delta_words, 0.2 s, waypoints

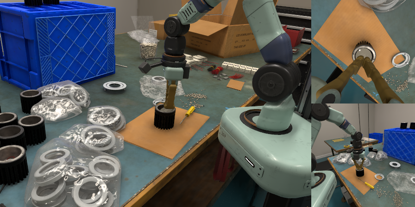R 64 334 728, 0 100 0, -5 0 100, 0. Camera 1169, 3 42 91, 100 -7 0

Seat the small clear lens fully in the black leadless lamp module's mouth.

R left 2 down 4 tipaway 0
